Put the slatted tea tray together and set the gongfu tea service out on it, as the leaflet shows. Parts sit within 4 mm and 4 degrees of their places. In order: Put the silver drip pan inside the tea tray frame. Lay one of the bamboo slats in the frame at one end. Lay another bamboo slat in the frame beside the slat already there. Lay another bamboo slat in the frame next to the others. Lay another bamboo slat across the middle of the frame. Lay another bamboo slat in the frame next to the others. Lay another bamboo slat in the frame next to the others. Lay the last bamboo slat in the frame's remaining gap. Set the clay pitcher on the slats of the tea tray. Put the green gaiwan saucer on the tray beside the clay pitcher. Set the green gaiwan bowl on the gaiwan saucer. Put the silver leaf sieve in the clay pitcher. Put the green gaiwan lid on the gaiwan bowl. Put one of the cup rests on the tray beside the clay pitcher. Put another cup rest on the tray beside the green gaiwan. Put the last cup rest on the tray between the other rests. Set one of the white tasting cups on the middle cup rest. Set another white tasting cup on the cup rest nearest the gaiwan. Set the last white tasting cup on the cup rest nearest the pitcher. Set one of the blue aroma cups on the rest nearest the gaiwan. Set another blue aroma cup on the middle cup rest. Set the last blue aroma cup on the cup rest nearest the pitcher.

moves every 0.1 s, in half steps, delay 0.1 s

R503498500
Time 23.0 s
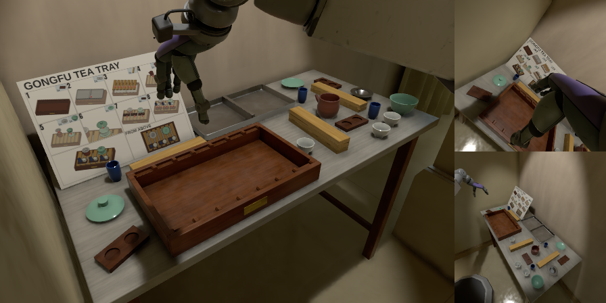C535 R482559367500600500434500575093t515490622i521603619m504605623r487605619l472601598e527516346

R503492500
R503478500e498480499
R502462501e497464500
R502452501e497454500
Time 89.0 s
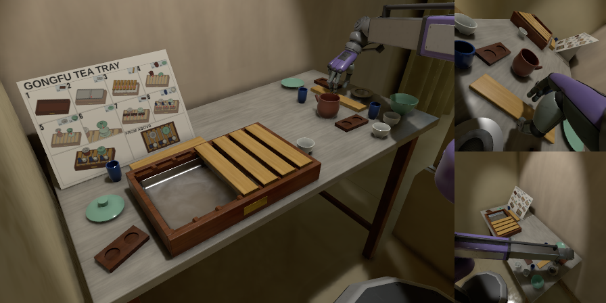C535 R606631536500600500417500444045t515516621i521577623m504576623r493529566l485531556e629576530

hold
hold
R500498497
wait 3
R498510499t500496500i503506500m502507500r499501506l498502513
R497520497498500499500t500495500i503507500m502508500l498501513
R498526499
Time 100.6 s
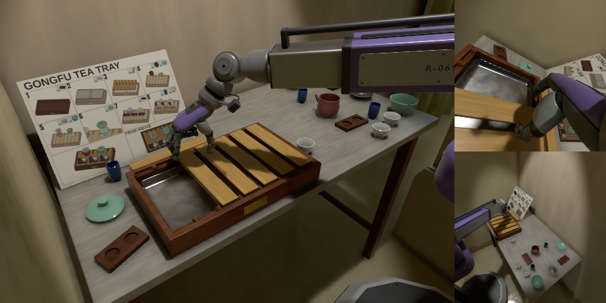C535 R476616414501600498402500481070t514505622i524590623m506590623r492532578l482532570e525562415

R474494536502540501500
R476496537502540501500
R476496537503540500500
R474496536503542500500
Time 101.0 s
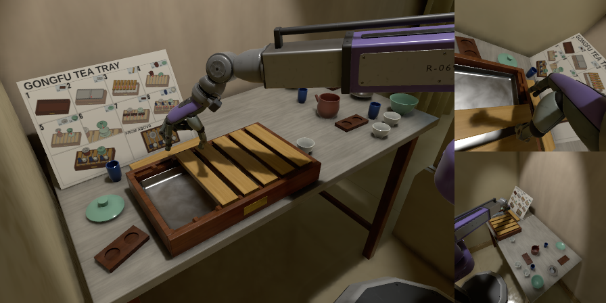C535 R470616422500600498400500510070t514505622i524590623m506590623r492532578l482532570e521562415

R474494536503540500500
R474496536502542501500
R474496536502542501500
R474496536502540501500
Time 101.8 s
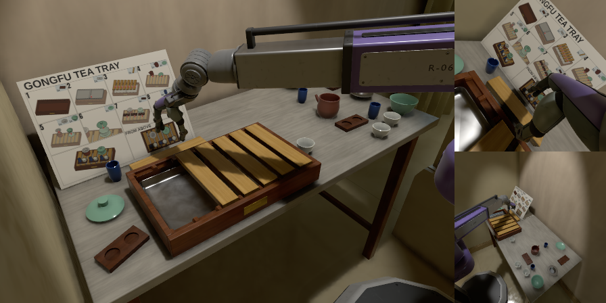C535 R458615437500600499423500563070t515505622i524590623m506590623r492532578l482532570e506562415

R482526527501530498500
R489546519502522501500
R495548509
R500534503
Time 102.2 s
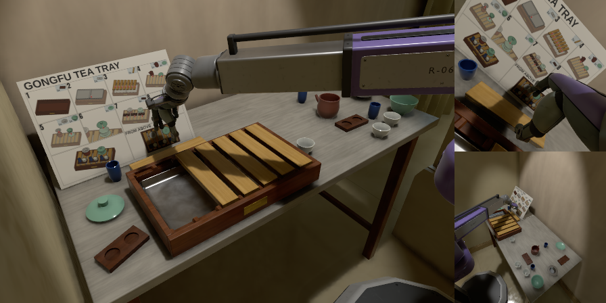C535 R454619443500600500438501578070t515505622i524590623m506590623r492532578l482532570e498566416

R503516500500500500500
hold
hold
hold
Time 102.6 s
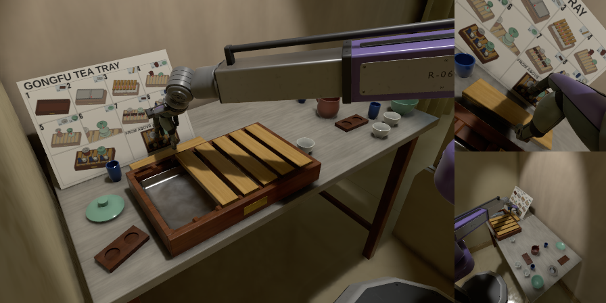C535 R454625443500600500440500580070t515505622i524590623m506590623r492532578l482532570e497571416

hold
R501510498
R501524498
R501538498
R503542500
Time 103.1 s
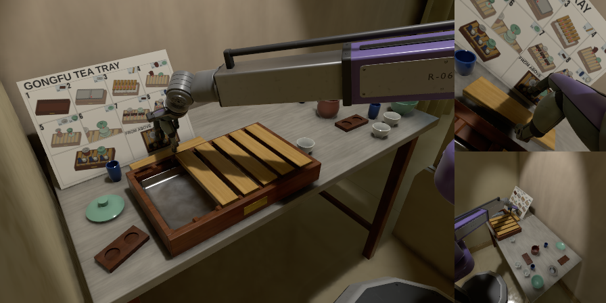C535 R454629443500600500440500580070t515505622i524590623m506590623r492532578l482532570e497573416

R503536500
R503524500
R503512500t501499500
hold
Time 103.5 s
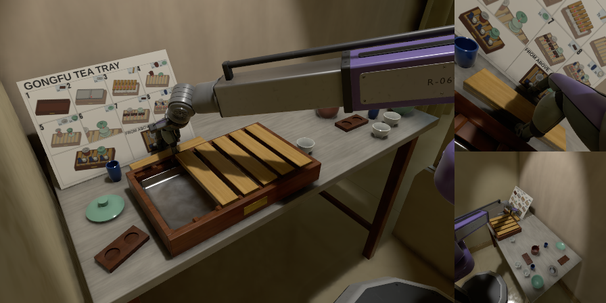C535 R454636443500600500440500580070t515505622i524590623m506590623r492532578l482532570e497579416

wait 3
Rt500502500i500499500m500498500
Rt500505500i500496500m500495500
Rt500509500i500492500m500492500
Rt500511500i500490500m500490500
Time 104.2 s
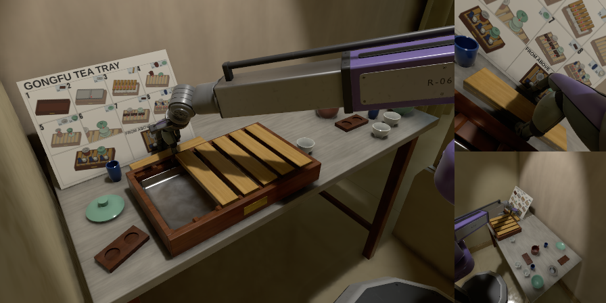C535 R454636443500600500440500580064t515508622i524587623m506587623r492532578l482532570e497580416

Rt500505500i500490500m500489500
Rt500494500i500489500m500489500
Rt500494500i500499500m500499500
Rt500503499i499498500m500498499r500499498l500500499
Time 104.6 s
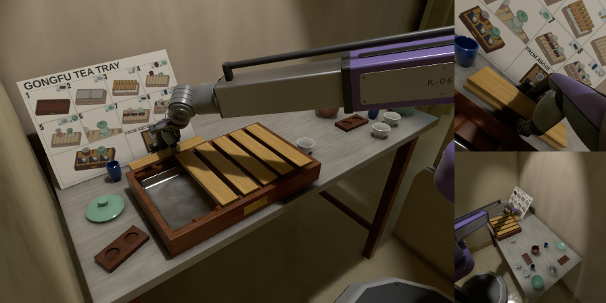C535 R454636443500600500440500580048t515511622i524574623m506574623r492532578l482532570e497580416

Rt501513498i499496499m500496498r500499496l501499497
Rt500502500i500496500m500495500r499500500l500500501
Rt500498500i500496500
Rt500503500i500500501m500500501r500500501l500501502
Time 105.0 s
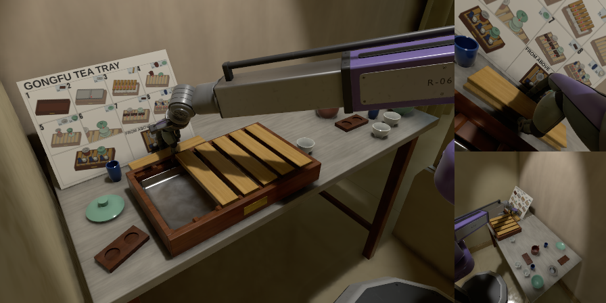C535 R454636443500600500440500580043t515515622i524573623m506572623r491531577l482532569e497580416

Rt500511499i500498500m500498499r500499496l501500498
Rt501517497i499495499m500495498l502499496
Rt501514497m500493497r500499496
Rt501515497i499490498m500490497r500499496l502500496
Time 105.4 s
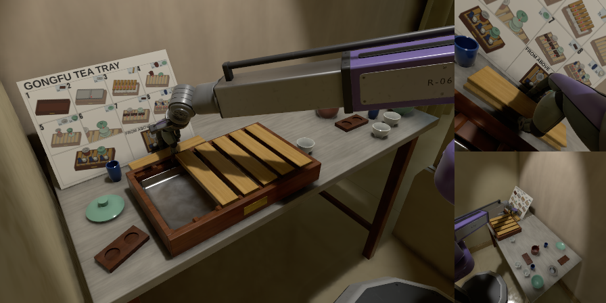C535 R454636443500600500440500580040t515518622i523572623m506572623r491530575l482531567e497580416

Rr500499496l502500496
Rr500499496l501500496
Rr500499496l501499496
R503494500t501516497m499491498r500499496l500499496
R503480500r500499496
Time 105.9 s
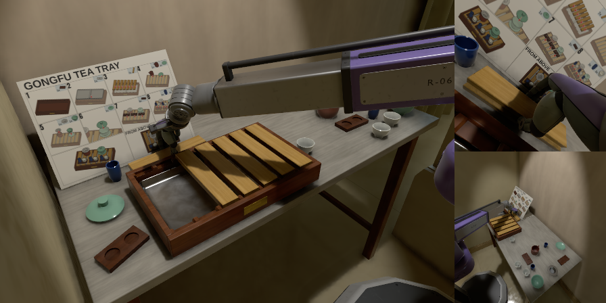C535 R454636443500600500440500580039t515517622i523571623m507571622r492529571l483531561e497580416

R503460500r500499496l500500498
R503434497500498500500r500500496
R504416493500494500500
R508416481500484500500r500500497l501501499
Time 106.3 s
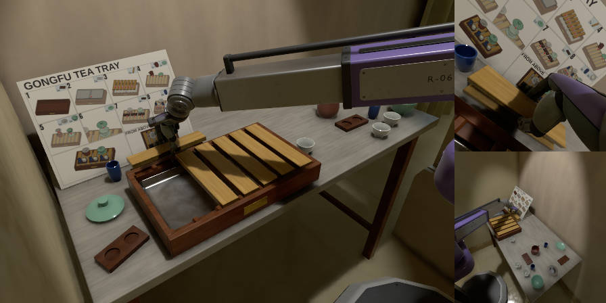C535 R454629443500600500440500580039t515517622i523571623m506571623r492528567l483530558e498574416

R513430472500472500500
R517458462500464500500
R517480459500462500500
R518494457500460500500
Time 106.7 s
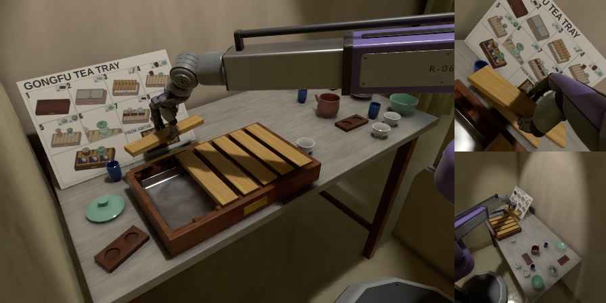C535 R456615438500600500427500568039t515517622i523571623m506571623r492528565l483531556e503562414

R518496457500460500500
R519498456497460500500
R518498457497460500500
R519496459498460499500
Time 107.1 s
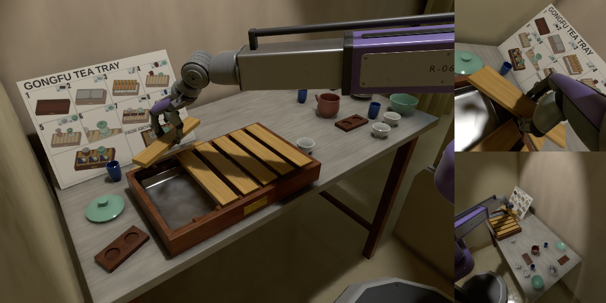C535 R459615429500600501410500544039t515517622i523571623m506571623r492528565l483531556e509561412

R518496457500460500500
R518496457499460502500
R518498457497460500500
R519496456497458500500
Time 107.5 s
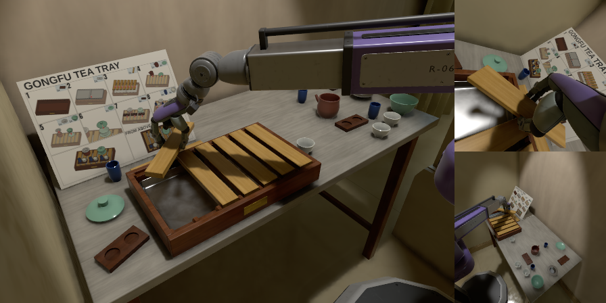C535 R462615420500600501402500517039t515517622i523571623m506571623r492528565l483531556e514561411

R519496456498458499500
R519496456498460499500
R518498457498460499500
R518498457497460500500
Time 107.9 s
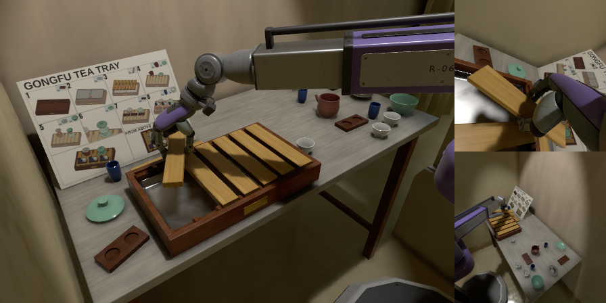C535 R466614411500600501401501488039t515517622i523571623m506571623r492528565l483531556e517560410

R518498457497460500500
R518496457498460499500
R517500459498462499500
R514512465498466499500
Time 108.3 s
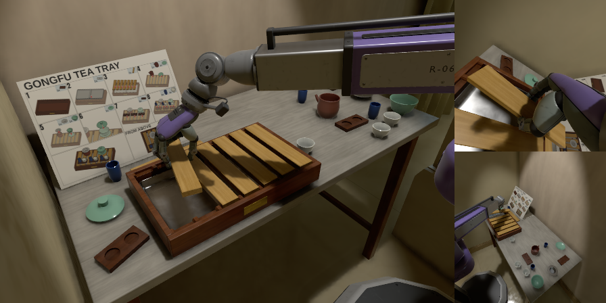C535 R469614402500600501408500461039t515517622i523571623m506571623r492528565l483531556e517560409

R512524474498474499500
R509530484498484499500
R505526494
R503516500
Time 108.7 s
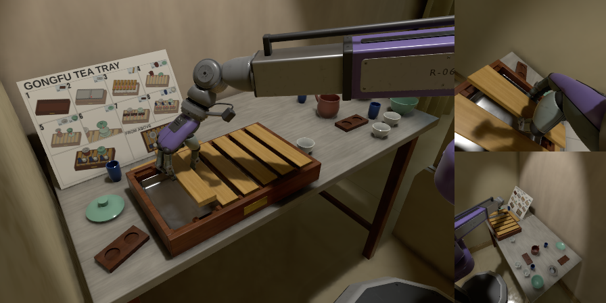C535 R471618396501600500417501444039t515517622i523571623m506571623r492528565l483531556e516564408

hold
hold
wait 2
R500508500502500501500
R498518499502500504500
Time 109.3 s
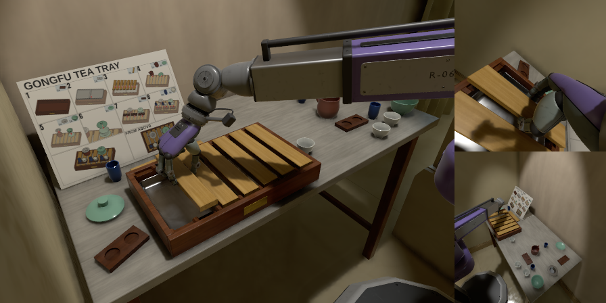C535 R471621396501600500417501444039t515517622i523571623m506571623r492528565l483531556e515566408

R500522500502500504500
R503518500
R502514501
R502510501
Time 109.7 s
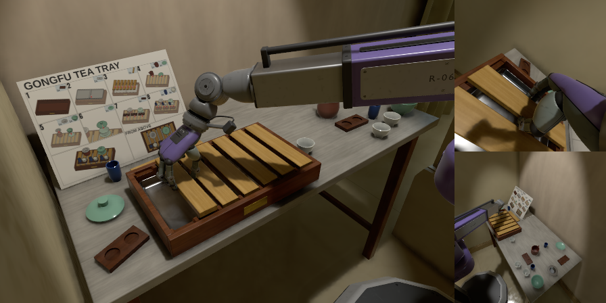C535 R471625396499600501417500444039t515517622i523571623m506571623r492528565l483531556e516570407

R503504500
R503500500
hold
hold
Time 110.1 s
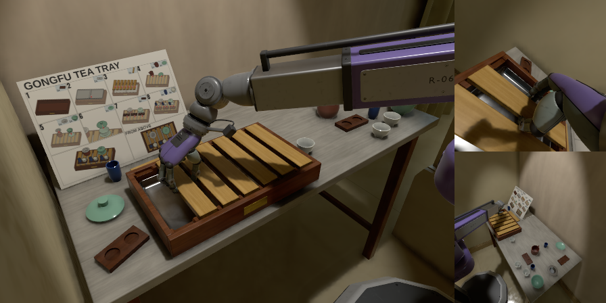C535 R471627396499600501417500444039t515517622i523571623m506571623r492528565l483531556e516571407

Rt499500500i500504500m500504500r500500499l502500500
Rt500499500i500503500m500503499r501500500
Rt500501500m501503499r499500500
Rt500501500i500504500m501504500r499500500
hold
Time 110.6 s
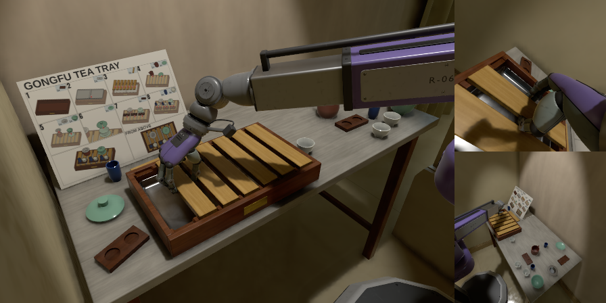C535 R471627396499600501417500444042t515517622i523574623m506574622r493528565l485531556e516571407

Rm500502501r500500499
hold
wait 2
R503494500
R503486500
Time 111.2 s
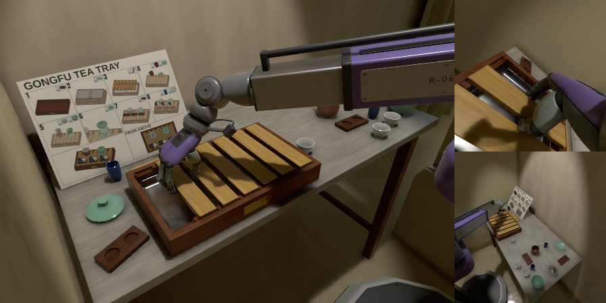C535 R471627396499600501417500444046t515517622i523578623m507577623r492528566l485531556e516571407

R502478501
R500474500t500501500
Rm499500500
R503492500i499500500m498500500
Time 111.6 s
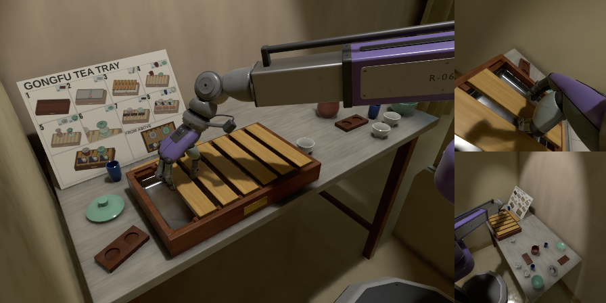C535 R471623396499600501417500444045t515517622i523578623m507577623r492528566l485531556e516568407

Ri498500500
hold
R502496501t500498500i501502500m501502500r499502509l499500512
R502484501t500495500i502505500m501506500l498501511
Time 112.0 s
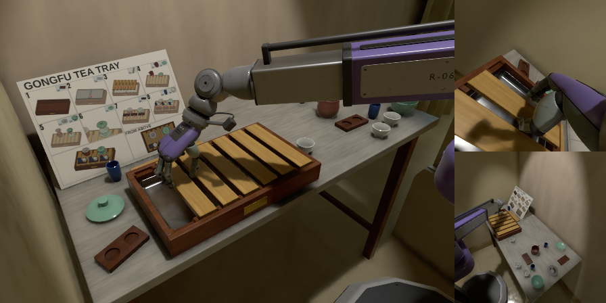C535 R471623396499600501417500444045t515517622i522578623m505577623r492528566l485531556e516568407

R500470503500504500500t500491500i502508500m501509500l499501508
R498468514500514500500t500490500i501509500m501510500r500501503l499500503
R494474526500524500500i500507500r500501503l499500502
R490486536500532500500l499500502
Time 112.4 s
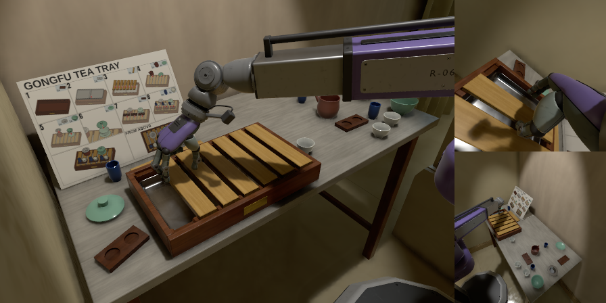C535 R470618398499600501414500449064t515508622i524587623m506587623r491530576l483531566e516564408

R487492539500536500500l500502504
R486496541502538501500l500501504
R488496542502538501500
R489496541502538501500
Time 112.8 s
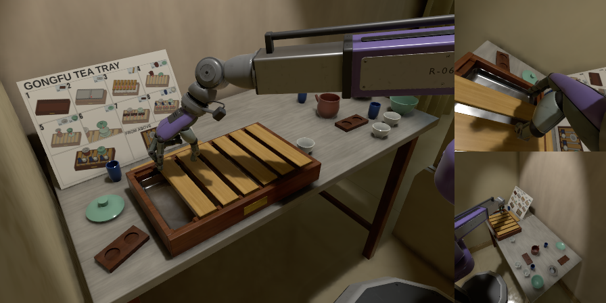C535 R467617406500600501404500473068t515506622i524589623m507589623r491531579l482532570e517563409

R489496541499538502500
R486496541499538502500r500500499
R486496541502538501500
R487496539503538500500
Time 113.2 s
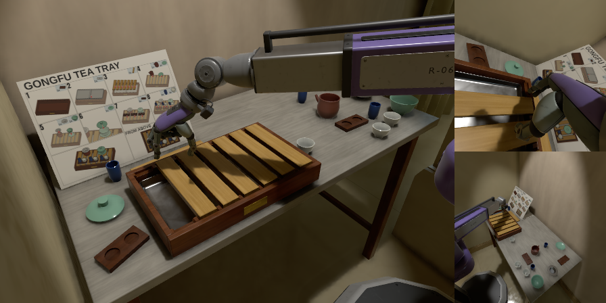C535 R464616415500600500400500500069t515506622i524589623m507589623r491531579l482532570e516563411

R487496539502538501500
R487496539502538501500
R487496539502538501500
R487496539500538500500
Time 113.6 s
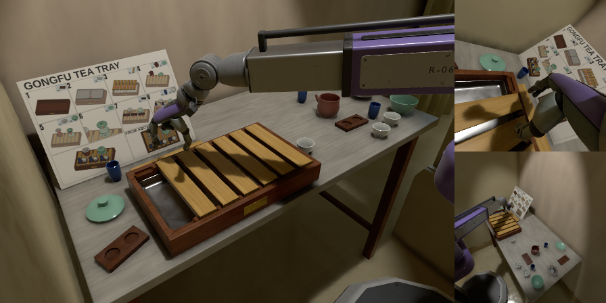C535 R461616423500600500404499527069t515506622i524589623m507589623r491531579l482532570e513562411

R489496541500538500500
R488496542501538498500
R487496539503538500500
R487496539502538501500
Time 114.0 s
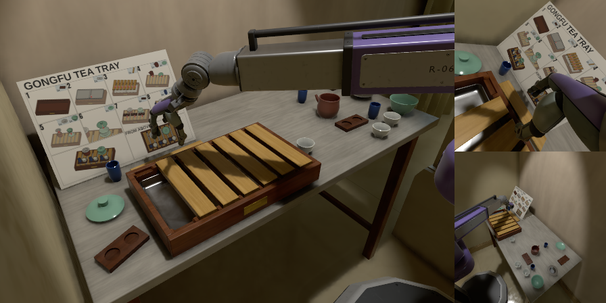C535 R458616431500600500415500552069t515506622i524589623m507589623r491531579l482532570e509562413

R487496539500538500500
R489500541500538500500
R489508538501536498500
R492530528501526498500
